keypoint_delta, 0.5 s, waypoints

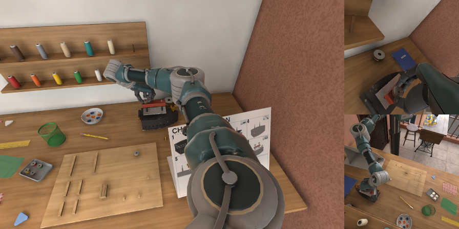R -132 527 630, 2 100 -1, 89 -1 46, 17, tips 14 31 124, 23 64 126, 6 62 124, -10 43 56, -22 42 51. Base. Head -60 45. Camera 703, 0 71 71, 100 0 0

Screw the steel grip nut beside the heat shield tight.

R500500501493500497506500503t500497500i500504500m500504500r500500500l500500500 B500500500
